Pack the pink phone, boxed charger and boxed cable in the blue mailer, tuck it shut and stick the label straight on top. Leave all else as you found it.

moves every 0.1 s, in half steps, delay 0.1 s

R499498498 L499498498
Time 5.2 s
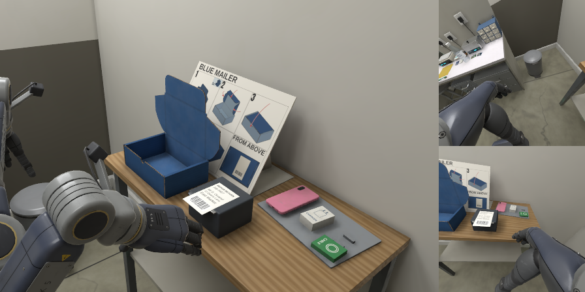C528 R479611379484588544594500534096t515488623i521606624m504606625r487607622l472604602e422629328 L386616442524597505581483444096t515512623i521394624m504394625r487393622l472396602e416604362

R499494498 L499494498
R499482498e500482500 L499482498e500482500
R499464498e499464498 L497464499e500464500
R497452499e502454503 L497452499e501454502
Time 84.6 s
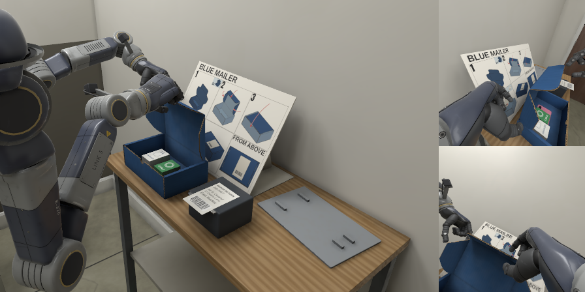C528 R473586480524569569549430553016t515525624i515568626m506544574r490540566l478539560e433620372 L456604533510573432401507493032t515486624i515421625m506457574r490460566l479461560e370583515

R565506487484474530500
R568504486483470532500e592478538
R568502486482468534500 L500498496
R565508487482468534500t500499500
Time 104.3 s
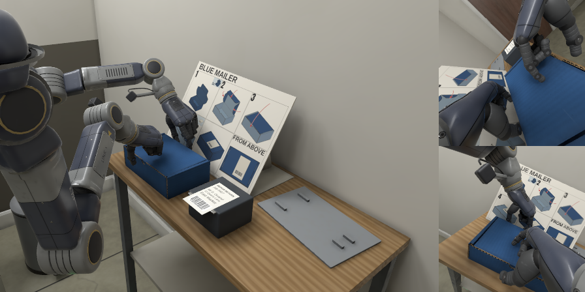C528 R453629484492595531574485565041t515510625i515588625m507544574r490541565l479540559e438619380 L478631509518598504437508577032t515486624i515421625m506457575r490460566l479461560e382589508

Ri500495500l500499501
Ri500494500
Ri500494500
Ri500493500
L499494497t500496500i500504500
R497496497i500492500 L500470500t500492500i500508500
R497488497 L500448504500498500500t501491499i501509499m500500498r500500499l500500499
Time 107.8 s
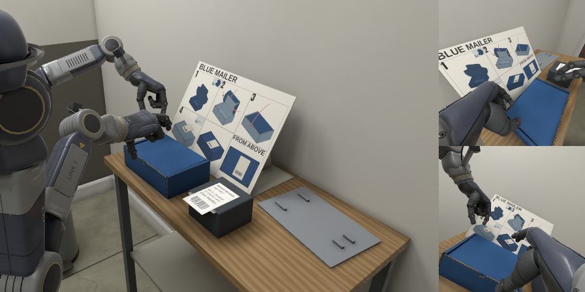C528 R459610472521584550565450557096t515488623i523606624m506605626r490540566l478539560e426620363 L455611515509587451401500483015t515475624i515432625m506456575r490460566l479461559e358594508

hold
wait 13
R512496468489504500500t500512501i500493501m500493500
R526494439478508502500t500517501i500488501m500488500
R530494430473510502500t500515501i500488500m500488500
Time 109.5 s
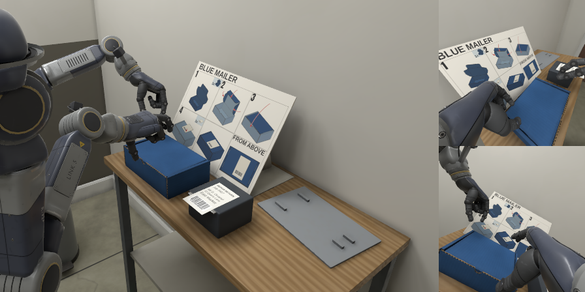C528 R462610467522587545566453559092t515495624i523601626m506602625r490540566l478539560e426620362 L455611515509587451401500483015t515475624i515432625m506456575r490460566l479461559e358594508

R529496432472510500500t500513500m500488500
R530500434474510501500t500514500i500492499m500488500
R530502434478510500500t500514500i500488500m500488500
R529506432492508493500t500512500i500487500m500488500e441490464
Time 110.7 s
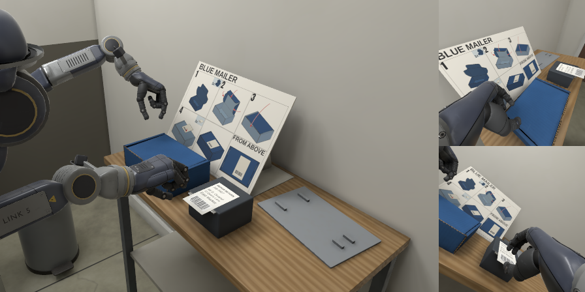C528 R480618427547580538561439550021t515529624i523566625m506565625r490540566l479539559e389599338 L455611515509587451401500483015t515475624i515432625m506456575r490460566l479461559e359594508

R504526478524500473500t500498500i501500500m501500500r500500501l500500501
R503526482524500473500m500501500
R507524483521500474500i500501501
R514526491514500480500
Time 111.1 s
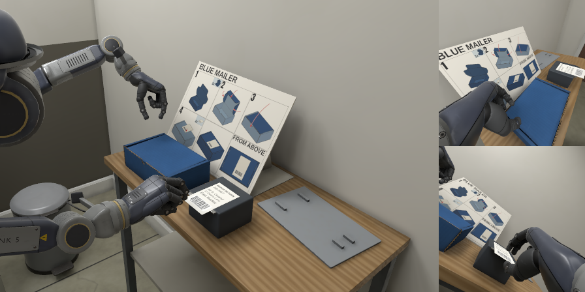C528 R482624423562561550547421539021t515529624i524565625m506565625r490540567l479539560e377593344 L455611515509587451401500483015t515475624i515432625m506456575r490460566l479461559e359594508

R519524501509500488500r500500499
R512514503
R504504500503498499500
hold
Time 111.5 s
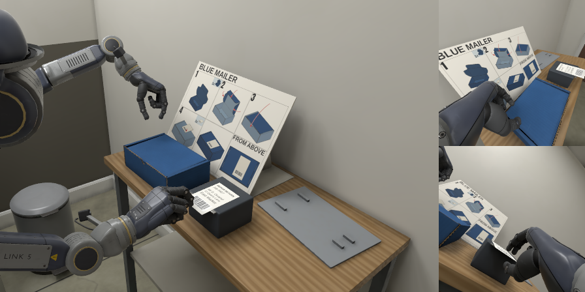C528 R485628423566553554541415534022t515528624i524565626m506566625r490540566l479539560e379598350 L455611515509587451401500483015t515475624i515432625m506456575r490460566l479461559e359594508

R499498497500500500500
R500498500
R510500508
R518500514
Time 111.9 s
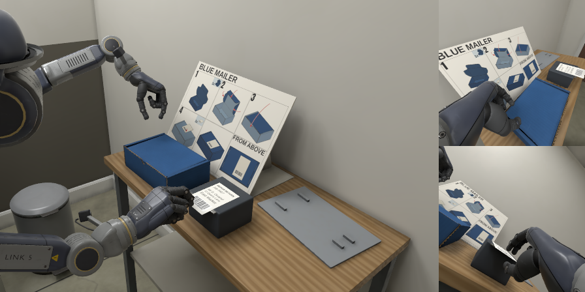C528 R486628424566553554540415534022t515528624i524565626m506566625r490540566l479539560e381599350 L455611515509587451401500483015t515475624i515432625m506456575r490460566l479461559e359594508

R522500515
R520500514
R516500513
R513498510
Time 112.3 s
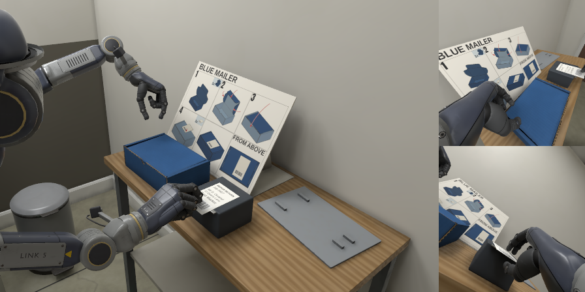C528 R490628427566553554540415534022t515528624i524565626m506566625r490540566l479539560e384602351 L455611515509587451401500483015t515475624i515432625m506456575r490460566l479461559e359594508

R507498503
hold
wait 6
Rt500504500i500494499m500496500
hold
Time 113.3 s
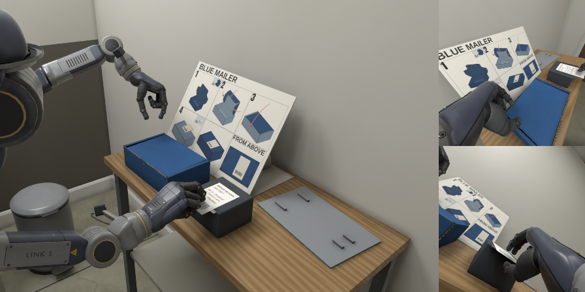C528 R491628428566553554540415534022t515528624i524565626m506565625r490540566l479539560e386604352 L455611515509587451401500483015t515475624i515432625m506456575r490460566l479461559e358594508

Ri500494499m500496500
Rt500503500i500496500m500495500
Ri500497500
Rt500503500i500497500m500495500
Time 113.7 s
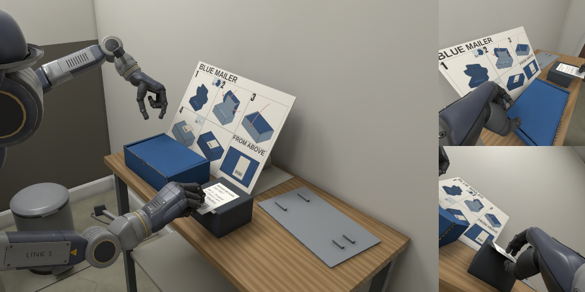C528 R491628428566553554541415534012t515532624i524558625m506561625r490540566l479539560e386604352 L455611515509587451401500483015t515475624i515432625m506456575r490460566l479461559e358594508

Rt500503500i500496500m500495500
Rt500503500m500495500
Rt500503500i500496500m500495500
Rt500503500i500496500m500496500
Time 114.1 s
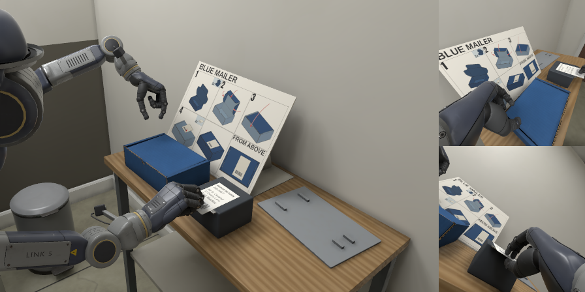C528 R491628428566553554540415534004t515535624i524554625m506554625r490540566l479539560e386604352 L455611515509587451401500483015t515475624i515432625m506456575r490460566l479461559e358594508

Rt500504500i500501500m500500499
Rt500502500i499499500m500498499
Rt500507498i499497499m500496498r500500499l500500498
Rt501510496i499493497m500493497r500500497
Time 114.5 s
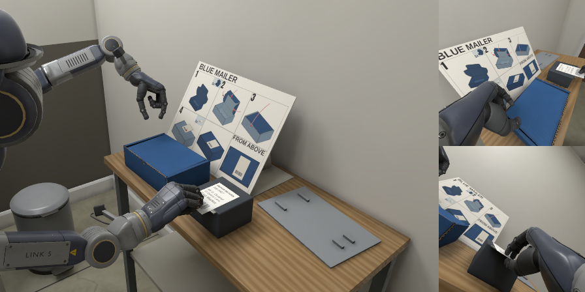C528 R491628428566553554540415534003t515536625i524554626m506554626r490540566l479539560e385604352 L455611515509587451401500483015t515475624i515432625m506456575r490460566l479461559e359594508

R501494498t501511496i499494497l501500497
R501484498r500500497
R499474497t500508498m499493497r500500497l501501497
R497464497r500500497
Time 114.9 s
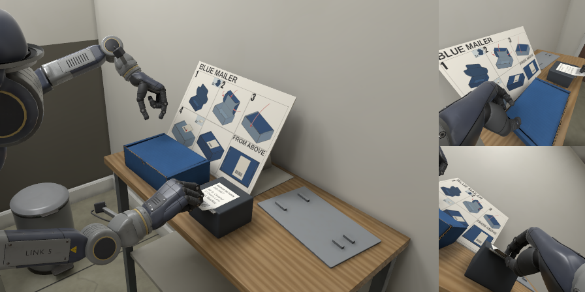C528 R492625428566553554541415534000t516539623i524552625m507552625r490540563l479539557e386603351 L455611515509587451401500483015t515475624i515432625m506456575r490460566l479461559e359594508

R497452497i499495499r500500497l500500498
R498440499t501508497r500500497l500500498
R499438508499500502500l500500498
R499444519499500504500r500501498l500501498
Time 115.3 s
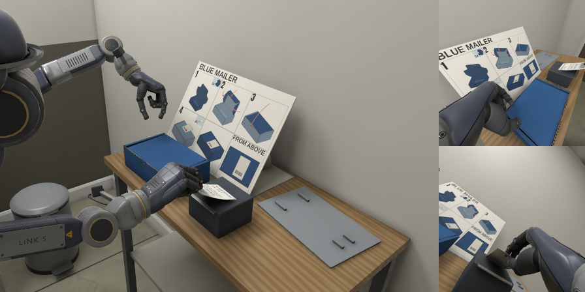C528 R491614428566553554541415534000t515539624i524551625m506550625r490540559l479540554e385602348 L455611515509587451401500483015t515475624i515432625m506456575r490460566l479461559e358594508

R501452535494500510500
R502462550485502522500
R501470563480502529500r499501499l500501499
R497476572479502531500
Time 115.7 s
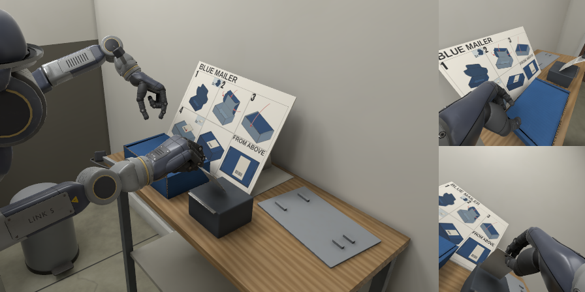C528 R491605438559565549551424540000t515539624i524551625m506550625r490541558l479541552e393607347 L455611515509587451401500483015t515475624i515432625m506456575r490460566l479461559e359594508

R490484575479502531500
R483490575478500528500m499496498r500502499
R478496567486500518500
R472500554502502501500
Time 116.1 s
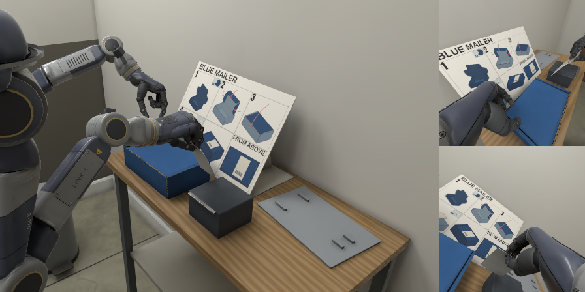C528 R489602455544582537565443550000t515539624i524551625m506550625r490542556l478542552e419619362 L455611515509587451401500483015t515475624i515432625m506456575r490460566l479461559e358594508

R467506545513502488500
R463508546517502483500
R460510547517500483500
R459512549517500485500
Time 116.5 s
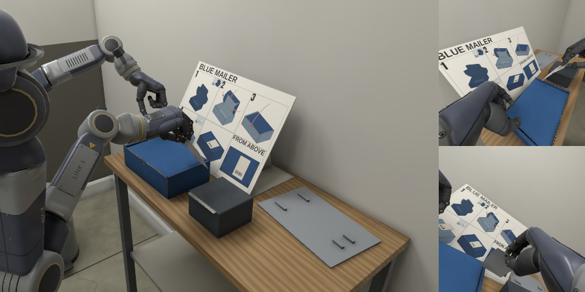C528 R481603466551574543561433543000t515539624i524551625m505550625r490543556l478542551e425620364 L455611515509587451401500483015t515475624i515432625m506456575r490460566l479461559e358594508

R459514549517500485500
R458512548517500483500
R456512547517500483500
R456512547517502485500
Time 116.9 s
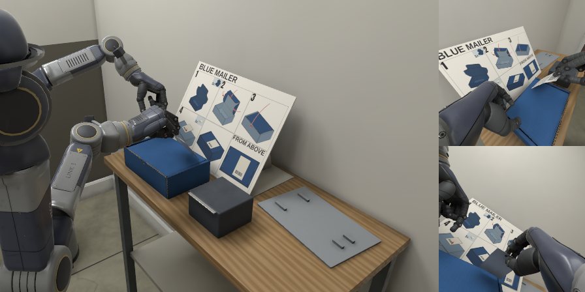C528 R472606478559561552552421534000t515539624i524551625m505550625r490543556l478542551e429620366 L455611515509587451401500483015t515475624i515432625m506456575r490460566l479461559e358594508

R466508536513500488500
R485502516507500494500
hold
R500500496
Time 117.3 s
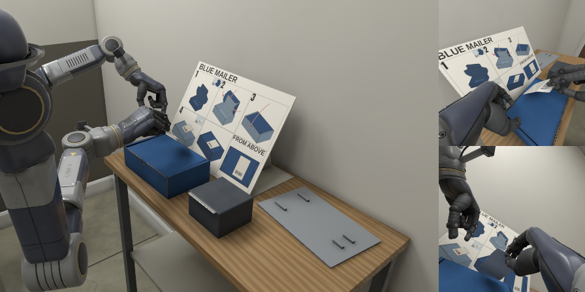C528 R467607485564553556546415527000t515539624i524551625m505550625r490543556l478542551e435620372 L455611515509587451401500483015t515475624i515432625m506456575r490460566l479461559e358594508

R500500496
R501502498497494497500t500508497m500497499l500500499
R503508499489486489500
R501516496487486489500
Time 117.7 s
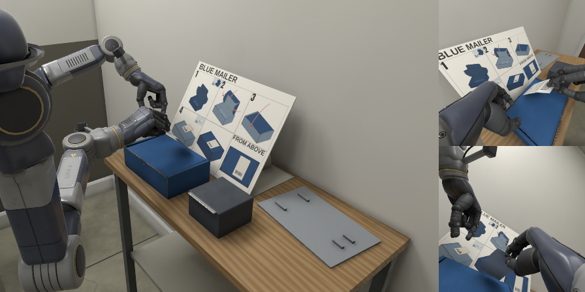C528 R467608485563553557543415531000t515539623i524550625m506551625r490543556l478542551e434620371 L455611515509587451401500483015t515475624i515432625m506456575r490460566l479461559e358594508

R500522496494492493500t501509497i498495498m500496498
R494526493
R489528489
R486528486
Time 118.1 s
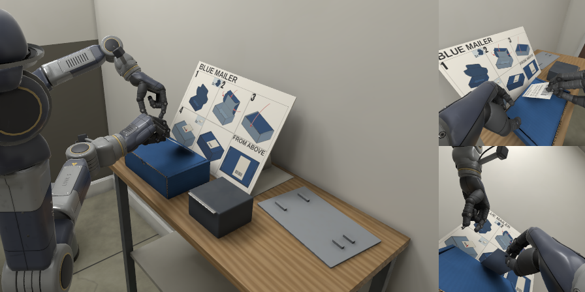C528 R466613484562553558538415537000t515539623i523550625m506551625r490543556l478542551e430620367 L455611515509587451401500483015t515475624i515432625m506456575r490460566l479461559e358594508

R487528484
R488528487
R490526487
R491526490
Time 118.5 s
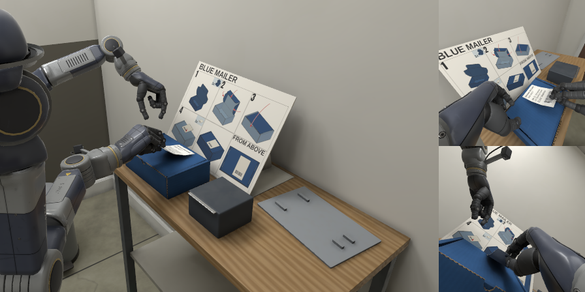C528 R463619481562552558538415537000t515539623i523550625m506551625r490543556l478542551e427620363 L455611515509587451401500483015t515475624i515432625m506456575r490460566l479461559e358594508

R493524491
R494518493
hold
R499500497
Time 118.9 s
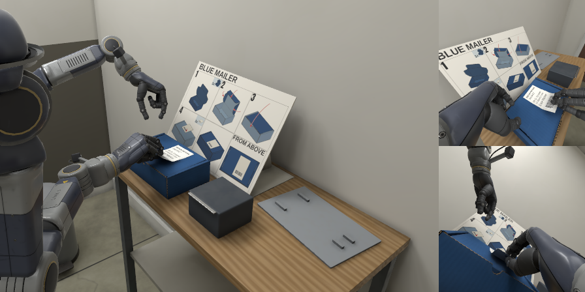C528 R462624480563552558538415537000t515539623i523550625m506551625r490543556l478542551e425620362 L455611515509587451401500483015t515475624i515432625m506456575r490460566l479461559e358594508

hold
hold
Rt500504499i500498499m500498499 L522512470
Rt499500500i500499500m500499500 L547524445
Rt500499500i500502500m500502500 L555530436
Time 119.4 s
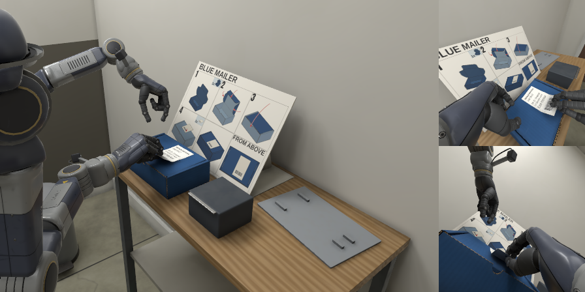C528 R462624480563552558538415537000t515538624i523551625m506551625r490543556l478542551e425620362 L460614509509587451401500483015t515475624i515432625m506456575r490460566l479461559e361596506

Rt500497500i500503500m500503500 L553530435e530510490
Rt500496500i500505500m500505500 L551530436e530508490
Rt500494500i500508500m500508500r500499502l500499501 L547530441e530508488
Rt500493500m500507500r500500504l501498505 L536534456
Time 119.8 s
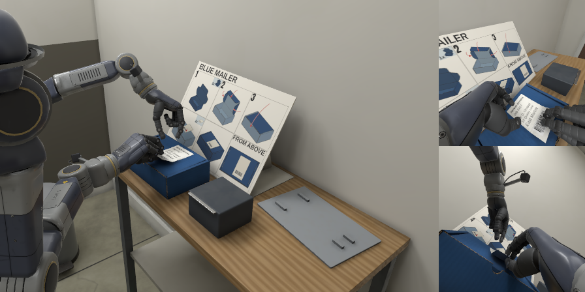C528 R462624480562553558538415537004t515535624i523554625m506555625r490543556l478542551e425620362 L471620497508587451401500483015t515475624i515432625m506456575r490460566l479461559e366597505

Rt500494500i500505500r500499504l501499504 L522534472
Rt500495501r500498506l501498504 L510530485
R499498497497500503500r500498505l500499504 L502522494
R503498499485502516500r500499504 L499510497
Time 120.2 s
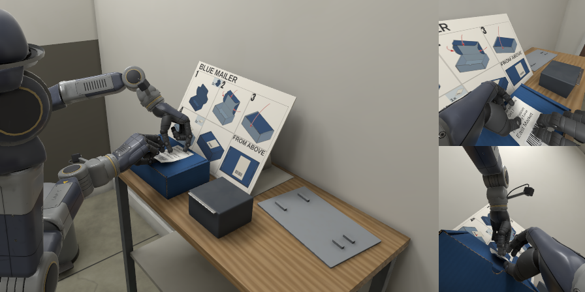C528 R462624480562553558538415537017t515529624i523560625m506561625r490541562l479539556e425620362 L475627492509587451401500483015t516475625i515433625m506456575r490460566l479461559e370600502

R504496501476502529500l500501503 Lt499500500
R504496501472502534500r500500502l501500502 L499508497
R502496501469500535500l501500501
R500498500469500535500t499499500
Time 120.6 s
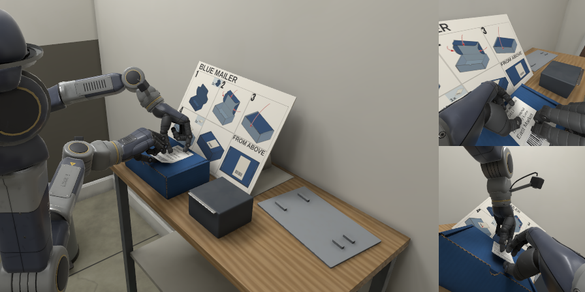C528 R463625480547577542557437552016t516529625i523561625m506561625r490540566l479539560e431620368 L475627492509587451401501483015t516475625i516433625m506456575r490460566l479461559e370600501

R496498499473498530500t499499500 Lt498500500i499498501
R488496493484498519500
R482494486493500508500t499499500 Lt498499500i499497501
R484496485t500503500
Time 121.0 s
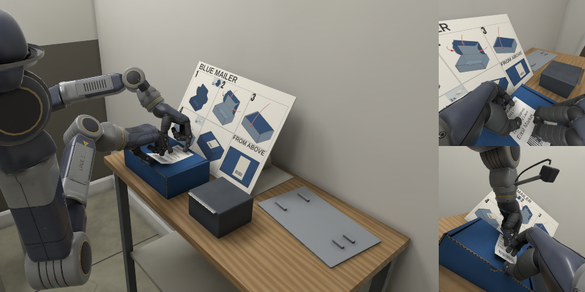C528 R461625479534588532565453560017t515528624i523561625m506561625r490540566l479539559e436620373 L476627492509587451401501483015t516475625i515433625m506456574r490460566l479461559e370600501

R486496486499500502500t500504500
R493498491 L499508497t498499499i499497500
Li499496500
hold
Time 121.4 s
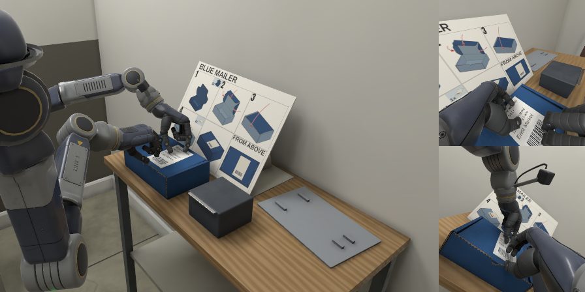C528 R458624477534589531565454560013t515532624i523561625m506561625r490540566l479539559e435620372 L475627492509587451401501483015t515475624i515433625m506456575r490460566l479461559e370600501

Li498496501
Li499498500
Lt500496499i500503499m500500499r500500499
R506496502503500499500 L498508499500500500500t501492499i501507499m500500497r500500497l500500497
R515486510505498498500 L496508499501500496500t501491498i501508498
R525488518509496499500 L496508499502500494500t500491498i501509498m500500497r500500497
R530504522510496502500 L497506497502500494500t499496499i500503499m500500497r500500497l501500498
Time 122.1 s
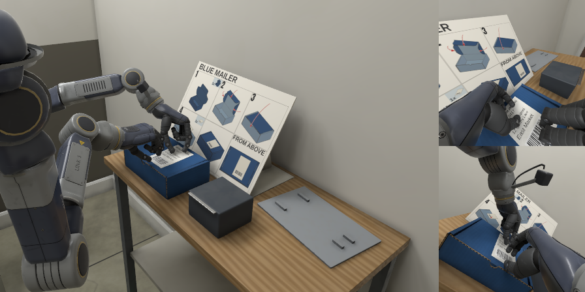C528 R461622479534588534564452560013t515532624i523561625m506561625r490540566l479539559e436620373 L475627492511587452402503483006t517469623i516439623m506456572r490460564l479461557e369601500

R527516519510496502500 L499506497500500494500t497508502i499491502m500500502r500500502l500500502
R514522508 L499506497501500492500t496511503m500501503r500500502
R502520501 Lt495512503
Lt494513503m500500502r500500502l500500502
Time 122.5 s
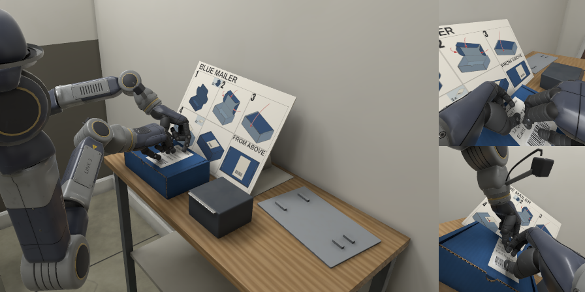C528 R465625483532586539563450559012t515534624i523561625m506561625r490540566l479539559e435620372 L476627493516586452402508483007t518468623i516434625m507457572r490460564l479461558e367603499

L497508497500502500500t494514502
Rt500496501 Lt494515502
Rt500495501 Lt494515502
Rt500494502 Lt494516502
